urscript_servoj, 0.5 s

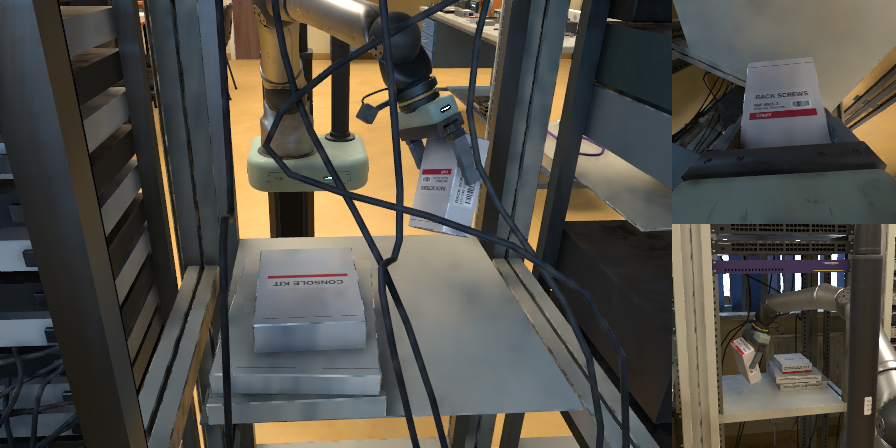R joints 5 47 43 64 -15 59 -87, 689 274 165, 17 40 -90, -88 -36 -33, 99. Torso joints 341. Base. Camera 1481 53 468, -90 5 -43, 5 100 1
servoj([0.0858, 0.8268, 0.7562, 1.1093, -0.2533, 1.0212, -1.5258])
rq_move(26)
set_torso([0.341])
set_base([0.000, 0.000, 0.0000])

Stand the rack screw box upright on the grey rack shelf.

servoj([0.1436, 0.8889, 0.8207, 1.2416, -0.0101, 0.9159, -1.2735])
rq_move(49)
